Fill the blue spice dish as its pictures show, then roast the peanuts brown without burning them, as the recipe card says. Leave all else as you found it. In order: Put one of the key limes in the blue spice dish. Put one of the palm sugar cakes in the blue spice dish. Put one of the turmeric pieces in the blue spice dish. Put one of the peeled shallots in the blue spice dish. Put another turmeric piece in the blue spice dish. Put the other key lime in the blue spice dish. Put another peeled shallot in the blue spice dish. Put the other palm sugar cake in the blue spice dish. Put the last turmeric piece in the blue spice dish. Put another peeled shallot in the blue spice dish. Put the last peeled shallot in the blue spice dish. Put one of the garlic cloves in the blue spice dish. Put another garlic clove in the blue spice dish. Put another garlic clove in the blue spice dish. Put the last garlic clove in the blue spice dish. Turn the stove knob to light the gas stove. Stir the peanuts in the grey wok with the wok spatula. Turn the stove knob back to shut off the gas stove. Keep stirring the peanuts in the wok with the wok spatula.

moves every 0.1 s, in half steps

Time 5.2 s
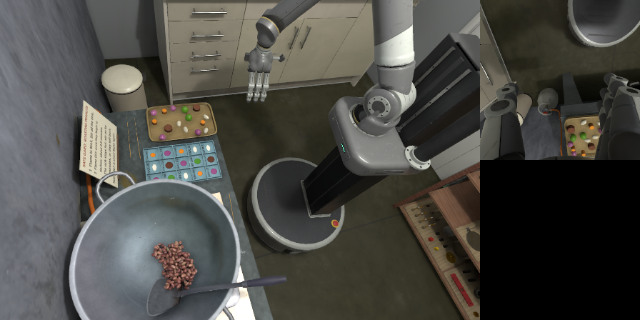C558 R556708473500600500513500401152t500408676i530590678m500590678r470590678e606559444

hold
B505500500
B518500500
B533500500
B542500501
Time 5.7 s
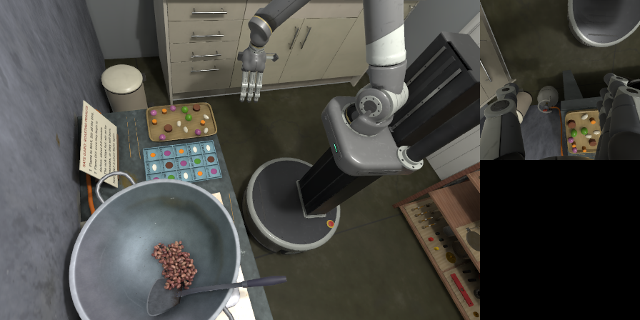C558 R546708472500600500513500401152t500408676i530590678m500590678r470590678e599559443

B540500501
B529500500
B513500500
hold
hold
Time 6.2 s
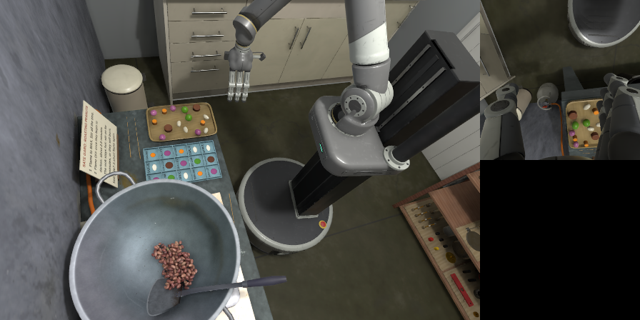C558 R536708470500600500513500401152t500408676i530590678m500590678r470590678e586559441

hold
hold
hold
hold
Ri500502499r500502499
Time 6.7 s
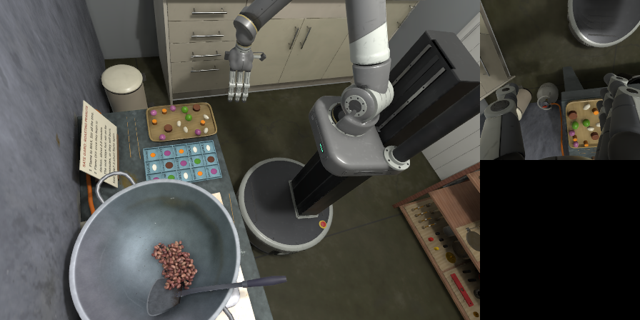C558 R536708470500600500513500401152t500408676i530590678m500590678r470590678e586559441

Ri500511495r500511495
Ri500517491r500517491
Ri500523487r500523487
Ri500521487r500521487
Ri500518487r500518487
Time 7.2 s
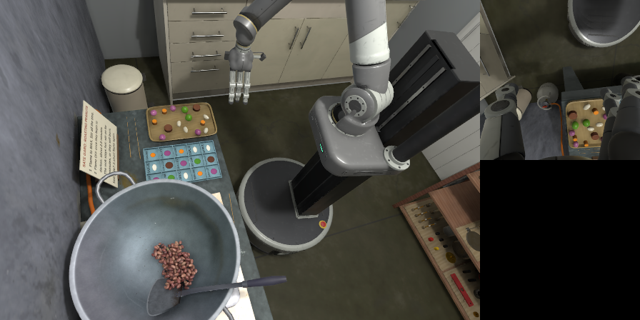C558 R536708470500600500513500401152t500407676i530617663m500590678r470617663e586559441

hold
hold
Ri500505496r500505496
R494494494500502500500t500509500i500504497m500492500r500504497
R479484483500506500500t500512500m500488500
R470478476500510500500t500511500m500489500
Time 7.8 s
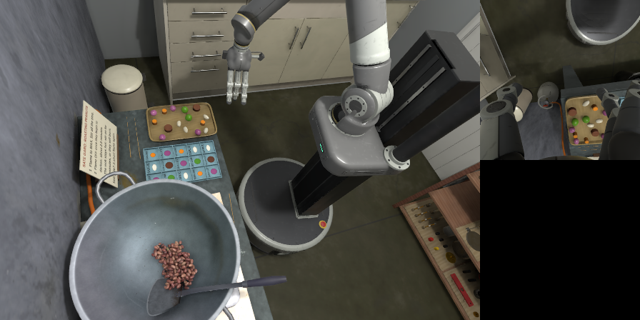C558 R533706468500600500510500400140t500417677i530624658m500580679r470624658e586559440

R466478474500512500500t500509499m500490499
R464480475500512500500t500508499m500489499
R464484473500512500500t500507499m500489499
R464490471500510500500t500506500m500488500
R462494471500510500500t500507500m500487500
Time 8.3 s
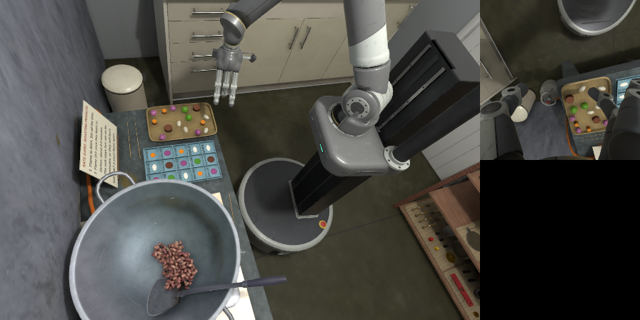C558 R523702460500600500498500400113t500427676i530623658m500564678r470623658e582558434

R462498471498510500500t500508500m500487500
R464502471498512500500t500509500m500487500
R462504473500512500500t500509500m500487500
R462506471500510500500t500509500m500488500
R462510471500510502500t500509500m500488500
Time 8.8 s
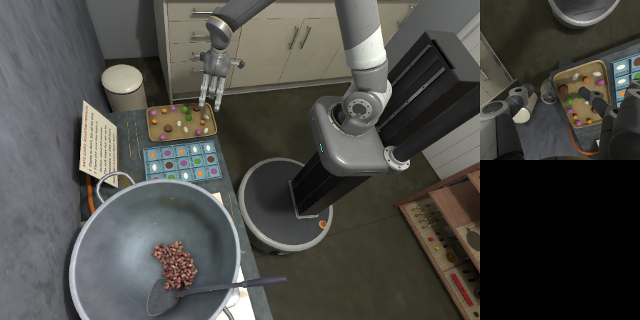C558 R512703452500600500487500401082t500439676i530623658m500544678r470623658e575560430

R464512471500512502500t500510500m500489500
R464512473500512500500t500510500m500495500
R464514473500510500500t500510500m500495500
R464518473500510500500t500511500
R468520474500512500500t500512500m500498500
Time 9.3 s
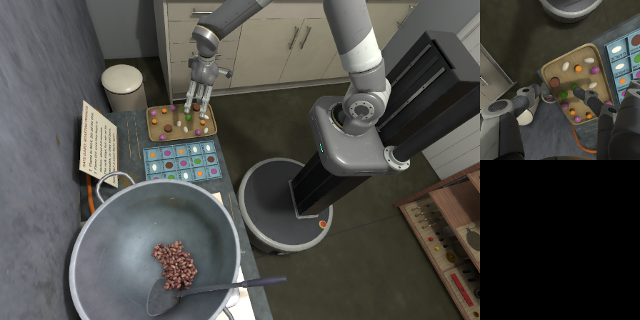C558 R502707444500600500476500403059t500453676i530623658m500535678r470623658e567565427

R466522474500512502500t500512500
R468526474500510502500t500503499i500501499m500494499r500501499
R470528476500510500500t500511497i500498502m500479494r500498502
R472532478500510500500t500504499i500501499m500496499r500501499
R472534480500510502500t500503501i500502498m500507502r500502498
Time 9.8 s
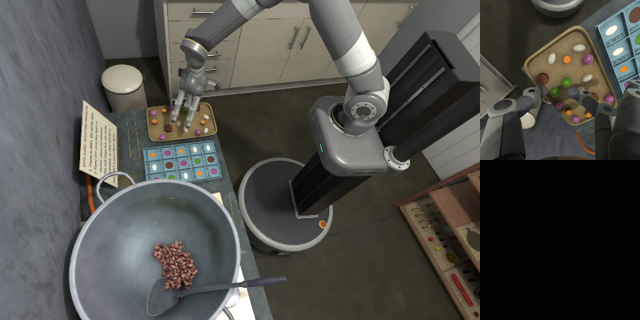C558 R493715438500600500466500406037t500464675i530622659m500524675r470622659e559572424

R475534482500512502500t500499501
R479532483500510500500i500503497r500503497
R483526487
R491516493
R498506498i500504496r500504496
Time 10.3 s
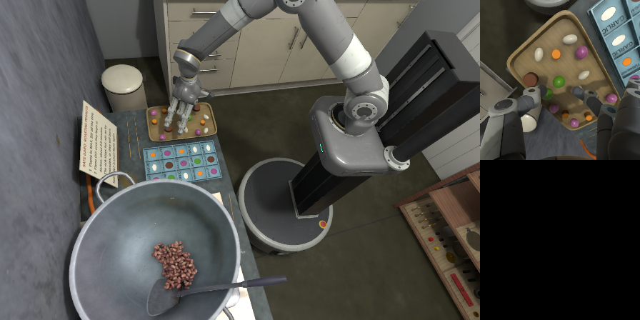C558 R489722434500600500461500408048t500463676i530622659m500534678r470622659e553578422

R500500500
hold
hold
R502526502t500505500i500502498m500494500r500502498
R502550502
R500548502
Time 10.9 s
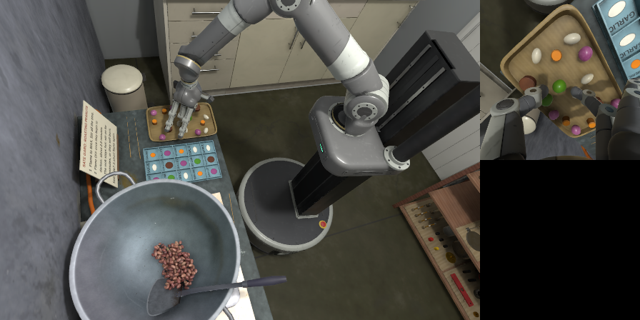C558 R489729434500600499461500408040t500467676i530621660m500530678r470621660e551582423

R500528502t500504500i500503497m500494500r500503497
R500512500t500504500m500495500
R500504500t500504500m500494500
Rt500504501m500494500
Rt500504501m500494500
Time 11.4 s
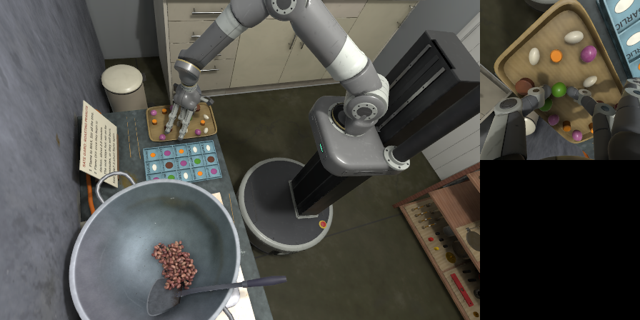C558 R489732435500600500461500408027t500472676i530620661m500522678r470620661e549585423

Rt500505500m500494500
Rt500502499m500496499
Rt500504498i500501499m500492497r500501499
Rt500504498i500497503r500497503
Rt500507498i500495504m500491497r500495504
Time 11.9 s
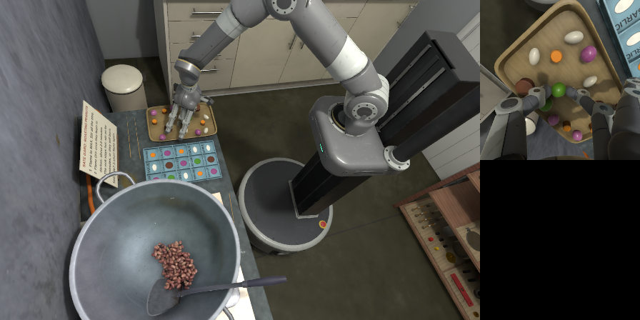C558 R489732435500600500461500408024t500473676i530618663m500520678r470618663e549585423

R500496500i500494504r500494504
R500490498i500495504r500495504
R501464492i500494504r500494504
R507442479500502500500i500494504r500494504
R514448449500504500500i500497502r500497502
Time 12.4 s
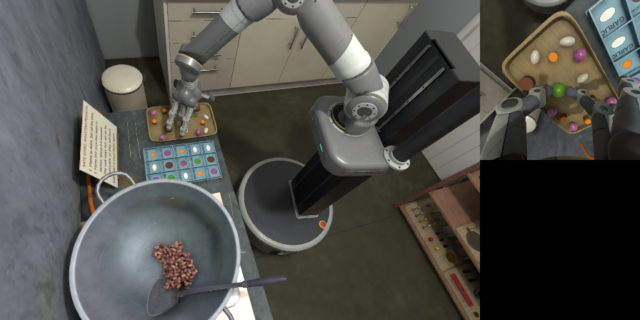C558 R490723431499600500460499408024t500473676i530609669m500520678r470609669e552579421

R520470416500506500500i500497502r500497502
R521488400500506500500
R523496400500506500500
R525500402500508498500
R525500400498508498500
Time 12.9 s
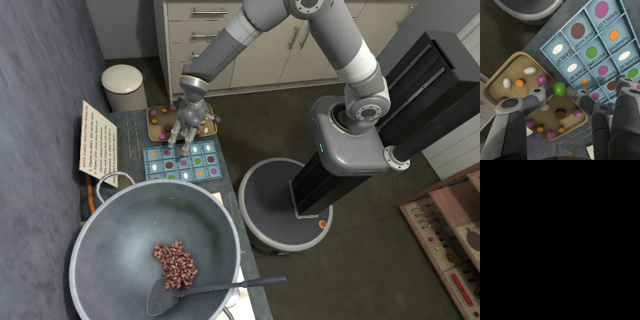C558 R497720404500600500454500411024t500473676i530607671m500520678r470607671e555571406

R525502398498506500500
R523506404500506500500e503494434
R520524418500506500500
R514542441
R508546469
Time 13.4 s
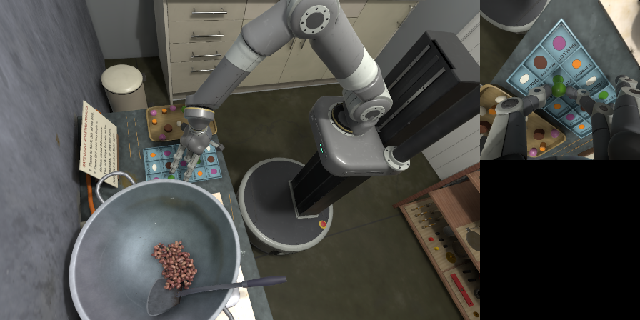C558 R502727382500600500450499414024t500473676i530607671m500520678r470607671e554572391

R501538492
R500520500
R500506500
hold
hold
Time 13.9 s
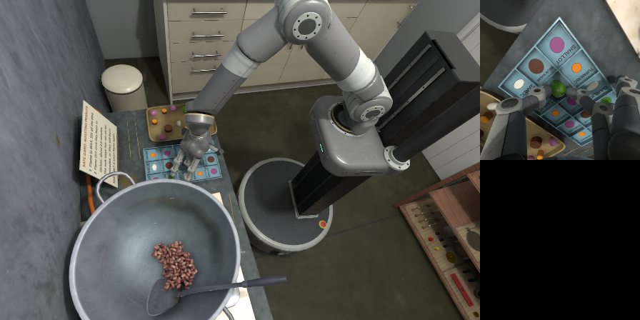C558 R502731382499600499450499413024t500473676i530607671m500520678r470607671e551576390

R500498502500502500500t500504499m500494498
R500496502t500501500m500498500
Rt500499500m500501500
Rt500498500m500502500
Rt500497500m500503500
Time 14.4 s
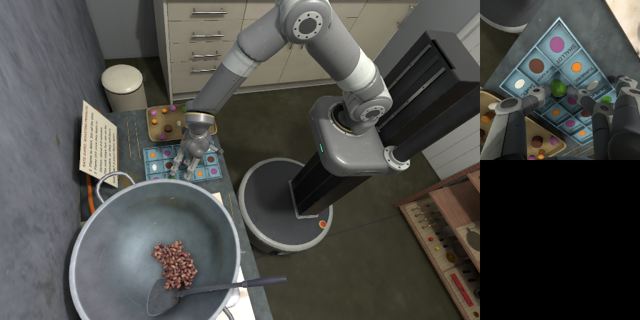C558 R502730382500600499449499414028t500471676i530607671m500523679r470607671e551575390

Rt500496500m500503500
Rt500498500i500505497m500505500r500505497
R500498500t500497500i500507495m500506500r500507495
R500492500t500490500i500510493m500511500r500510493
R498480502500502500500t500488499i500509492m500512499r500509492
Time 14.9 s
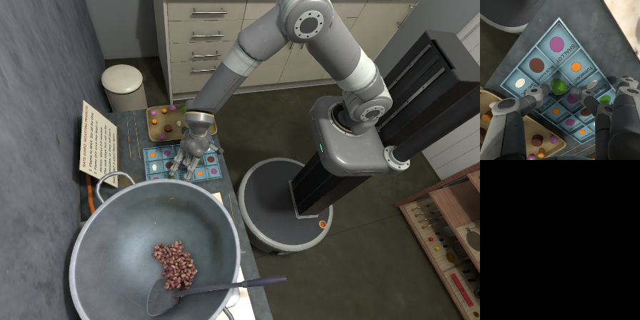C558 R502729382499600499449499414043t500465676i530613667m500532679r470613667e552575390

R493460509500510500500t500493499i500511491m500507499r500511491
R481448521500524500500t500499500i500509492m500502500r500509492
R459462545500542500500
R441484566500558498500i500505496m500499500r500505496
R433500577500564498500i500503497r500503497
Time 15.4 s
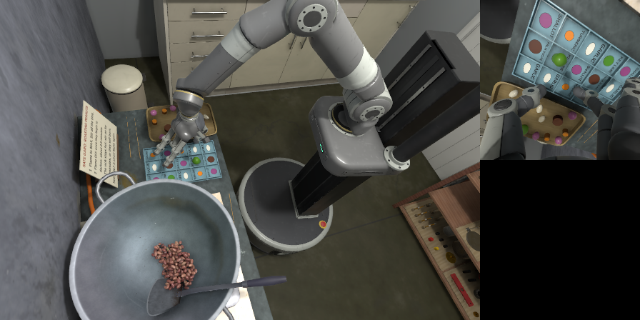C558 R491720394500600500421500439050t500462676i530620661m500536678r470620661e554572392

R433504577500562500500i500505496r500505496
R433504575500562502500i500505496r500505496
R433504573500562502500
R441504566500554500500
R452502554500544500500
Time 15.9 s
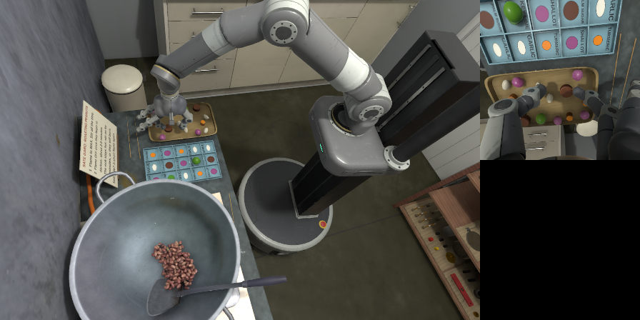C558 R474721413500600500400500491050t500462676i530624657m500535678r470624657e545584397

R465502539500528502500
R476502528500512502500
R489500515502504502500
hold
hold
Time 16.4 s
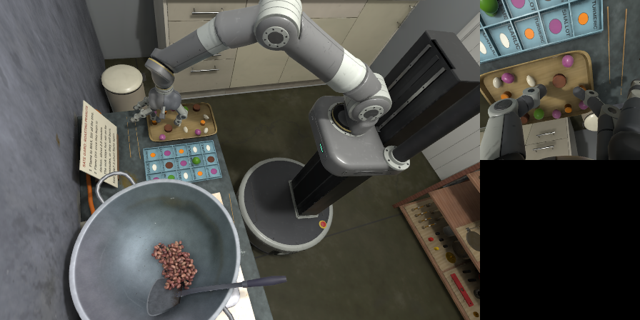C558 R470722418499600500400499501050t500462676i530625657m500535678r470625657e543588399

hold
R500528500t500505500m500495500
R500552498
R500550498t500505500m500495500
R498528500t500505500m500495500
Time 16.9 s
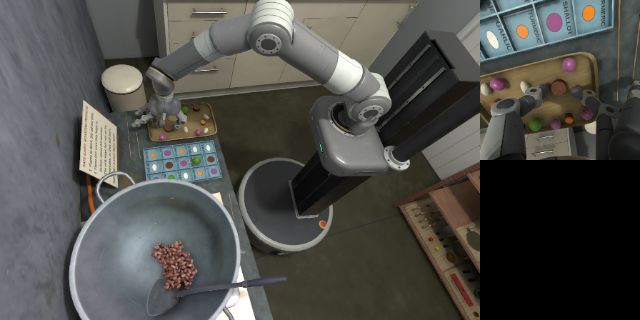C558 R469731418500600500400500501040t500467676i530625657m500530678r470625657e540593399

R500512500t500505500m500495500
R500504500t500505500m500495500
Rt500505500m500495500
Rt500505500m500495500
Rt500501499m500498499
Rt500504499i500496503m500493498r500496503
Ri500493506r500493506
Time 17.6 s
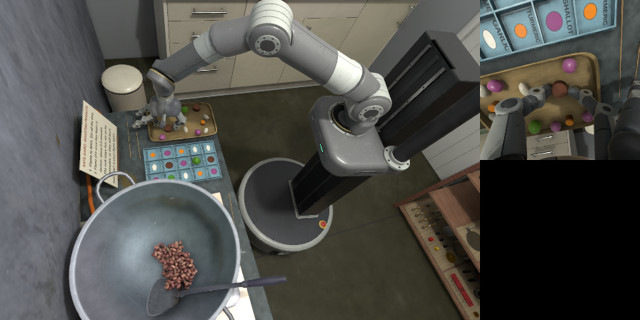C558 R469732418499600500400499501030t500472676i530624658m500525678r470624658e539594399

Rt500505499i500493506m500492498r500493506
Ri500492506r500492506
R500498500t500505498i500492506r500492506
R500490498i500492506r500492506
R501464492500504500500i500492505r500492505
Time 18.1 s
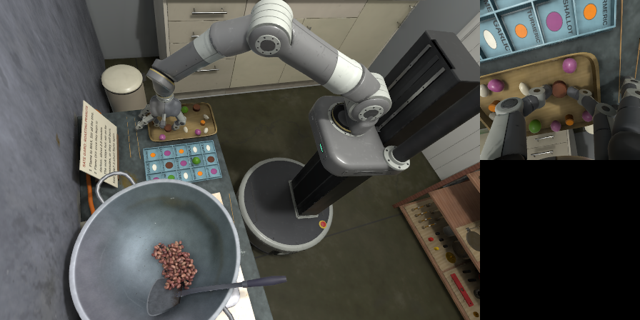C558 R469731418499600500400499501027t500473675i530612667m500523678r470612667e540594399

R503442480500510500500
R508448449500520500500
R510468417500530500500t500504499i500495503r500495503
R511486401500534498500i500494503r500494503
R513496397500534498500
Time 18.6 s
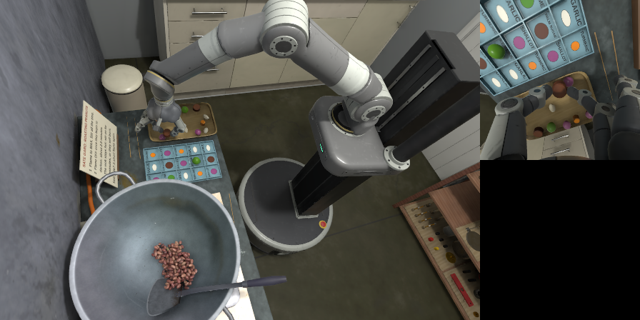C558 R471720401499600500403499522026t500474675i530603672m500523678r470603672e545585387

R515502399500534500500e514498423
R513508401500532500500e515504425
R512524417500528500500
R508540439500522500500
R504546468498512500500
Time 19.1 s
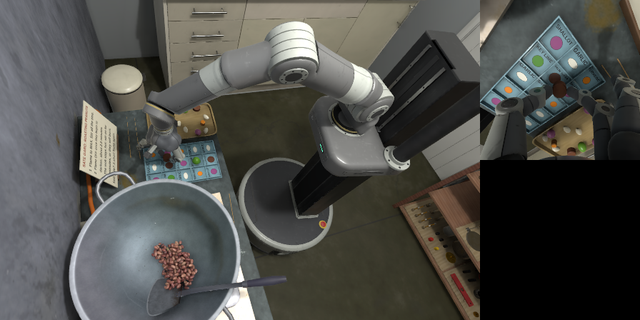C558 R475725377499600501413499549025t500474675i530600674m500523678r470600674e547588369

R501538490
R500522500
R500506500500500500500
hold
hold
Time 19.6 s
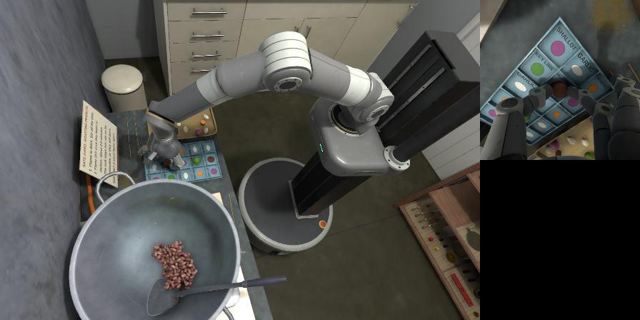C558 R475731376499600501414499551025t500474675i530600674m500523678r470600674e545592368

R500498502t500503500m500495499
R500496502t500501500m500498500
Rt500499500m500501500
Rt500498500m500502500
Rt500496500m500503500
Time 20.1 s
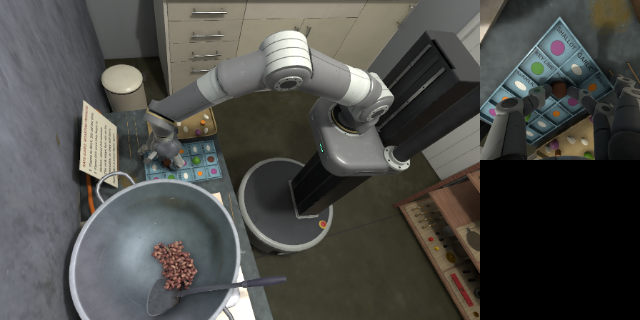C558 R475730376499600500414499551028t500473676i530600674m500524678r470600674e545592368

Rm500503500
Rt500498500i500508496m500504500r500508496
R500498500t500498500i500515491m500504500r500515491
R500490500t500498500i500518488r500518488
R502478502i500515489r500515489
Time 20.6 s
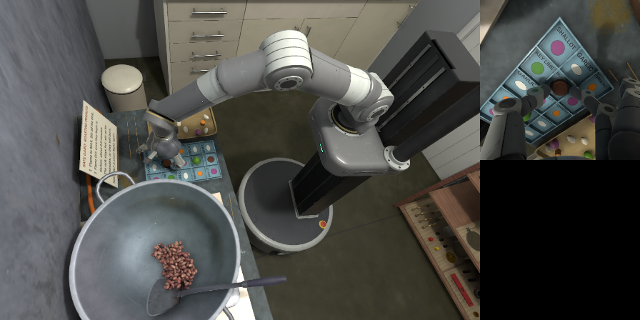C558 R475729376499600500414499551037t500469676i530613666m500529678r470613666e546591368

R507456512500498500500i500511492r500511492
R516448531500492500500
R533464562500486500500i500503497r500503497
R546486585500482500500i500501499r500501499
R549498591500482498500i500501499r500501499
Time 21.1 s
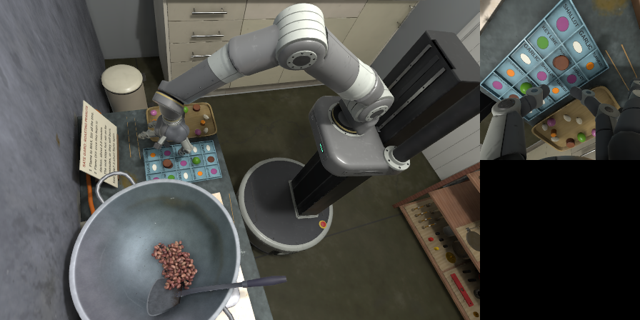C558 R482720389498600500409498542038t500468676i530624658m500530678r470624658e550580376

R549502591500482498500
R551504591500480500500
R551504593500480500500
R551502591500482498500
R546502587500482498500
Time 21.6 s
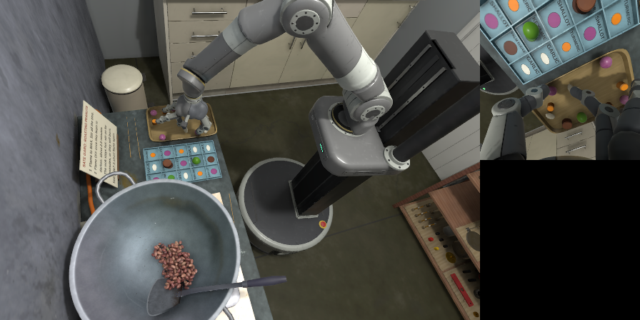C558 R496721414499600500403499524038t500468676i530625657m500530678r470625657e553573394

R542502579500484500500
R537502568500488500500
R528502548500492498500
R516502531
R507500514
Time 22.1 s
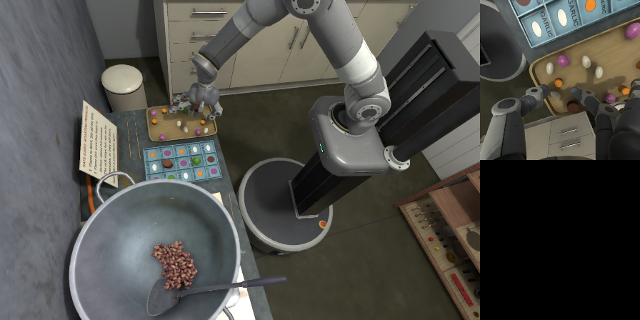C558 R504722430499600499401499514038t500468676i530625657m500530678r470625657e555571407

R502500504502500500500
hold
hold
R500528500t500505500m500495500
R500552502
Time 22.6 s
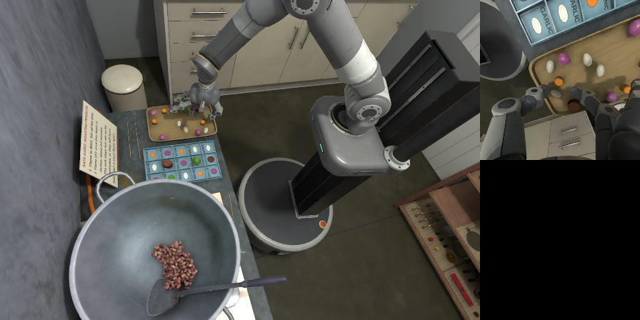C558 R505724431499600500401499514037t500469676i530625657m500529678r470625657e554572407

R500548502m500495500
R500528500t500504500m500495500
R502512498t500504500m500495500
Rt500504500m500495500
R500502500t500504500m500495500
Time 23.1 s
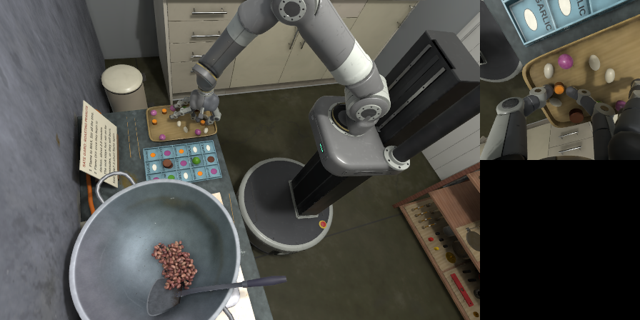C558 R505731431499600500401499514022t500475676i530625657m500521678r470625657e550577408

Rt500504500m500495500
Rt500504500m500495500
Rt500501500m500498499
Rt500503499i500496503m500494497r500496503
Rt500504498i500493506m500492496r500493506
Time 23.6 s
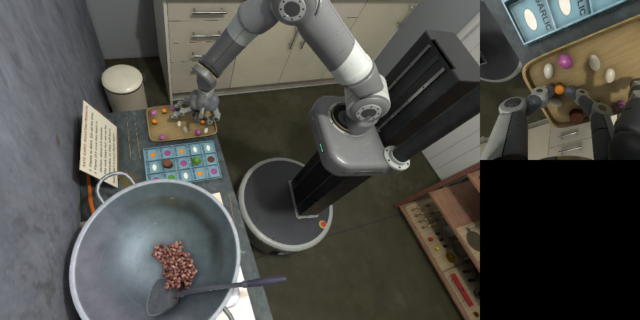C558 R505731431499600500401499514016t500478676i530622659m500517678r470622659e550577408

Rt500505498i500493506m500492497r500493506
R500496500i500492506m500493498r500492506
R498490500i500492506r500492506
R494466494500502500500i500492506r500492506
R485444485500506500500i500492505r500492505
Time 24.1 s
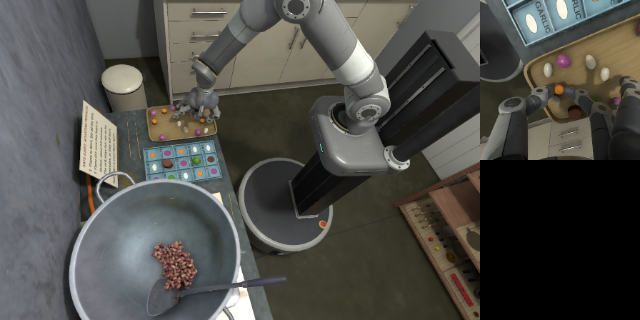C558 R503726430499600500401499515015t500478676i530611668m500517678r470611668e552575407

R463448463500514500500i500492505r500492505
R442468442500524500500
R427488431500530500500i500494503r500494503
R425496429500530500500
R427500431500530500500
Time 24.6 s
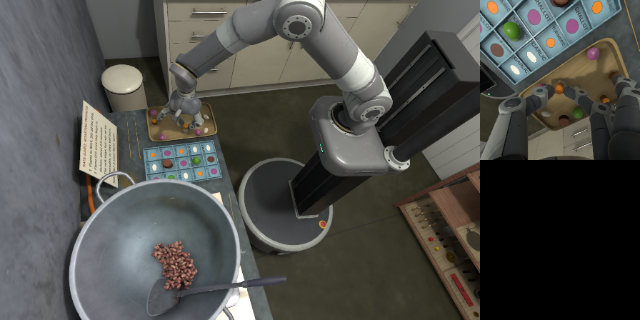C558 R486720413499600500408499539015t500478676i530601673m500517678r470601673e550576393

R425500429500530500500
R425500429500530500500e478546441
R427500429500530502500e480548443
R427504429500528502500
R429508433500528502500
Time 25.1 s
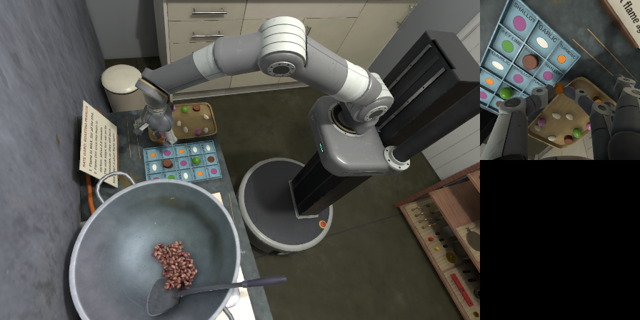C558 R466721394500600501423500564015t500478676i530601673m500517678r470601673e544590378

R440526444500522502500
R457542459500514502500
R478544480498508502500
R494536494
R500520502
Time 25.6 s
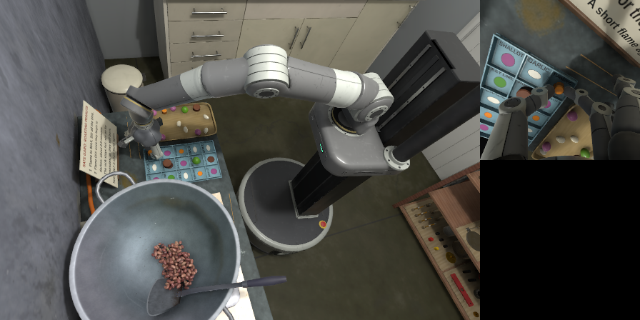C558 R458730386500600500430500571015t500478676i530601673m500517678r470601673e538605373

hold
hold
hold
hold
Rt500504499i500499500m500496499r500499500
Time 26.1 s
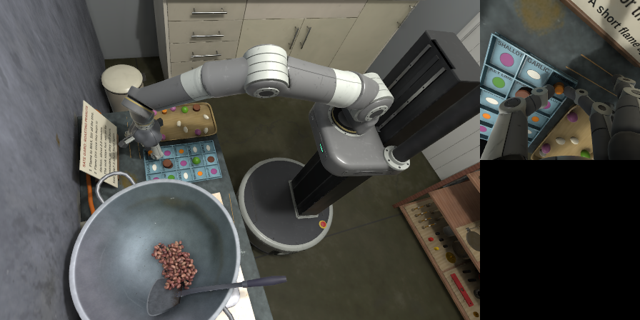C558 R458731386499600500430499571015t500478676i530601673m500517678r470601673e538605374

R500498500t500501500i500499500m500498500r500499500
Rt500499500i500501500m500501500r500501500
R500498500t500498500i500501500m500502500r500501500
Rt500496500m500503500
hold
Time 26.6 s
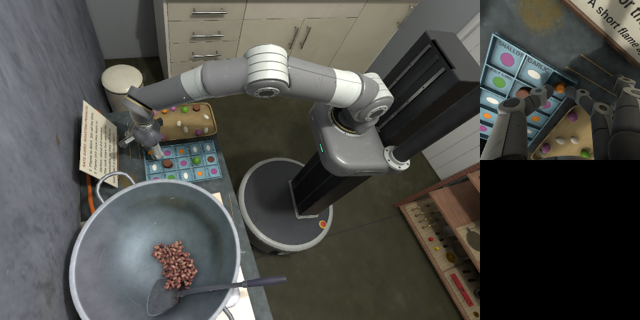C558 R458730386499600500430499571021t500475676i530601673m500520678r470601673e538604374

Rt500499500i500505497m500504500r500505497
Rt500498500i500514491m500505500r500514491
R500492500t500492500i500518488m500511500r500518488
R500482502500498500500i500516489r500516489
R502466504500482500500i500510493r500510493
